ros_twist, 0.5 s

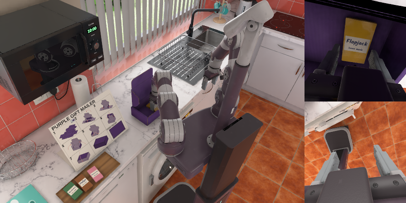R 275 -313 1181, 7 -2 -100, -1 -100 1, 80. L 510 -83 941, 0 0 -100, 20 -98 0, 67. Base. Camera -424 696 2137, 57 -45 -69, -61 -79 2

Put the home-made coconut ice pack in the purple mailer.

right_twist: {linear: {x: 0.001, y: 0.000, z: 0.000}, angular: {x: 0.00, y: 0.00, z: 0.00}}
right_gripper: {position: 0.080}
left_twist: {linear: {x: -0.043, y: 0.037, z: 0.146}, angular: {x: 0.00, y: 0.00, z: 0.00}}
left_gripper: {position: 0.067}
cmd_vel: {linear: {x: 0.000, y: 0.000}, angular: {z: 0.000}}
